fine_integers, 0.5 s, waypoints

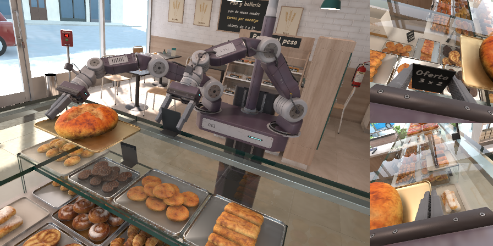R 663 -548 21, 85 1 -53, 1 -100 0, 3. L 509 -147 59, 71 -2 -71, -3 -100 0, 74. Camera 1183 241 400, -82 -40 -40, -48 87 10
66251,-54791,2051,-27406,-85,-15198,253,50920,-14719,5936,28891,-359,11963,7440

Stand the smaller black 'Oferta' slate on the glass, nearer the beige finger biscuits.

66247,-54705,2014,-27419,-88,-15185,0,50888,5259,6831,28995,-104,12032,7100
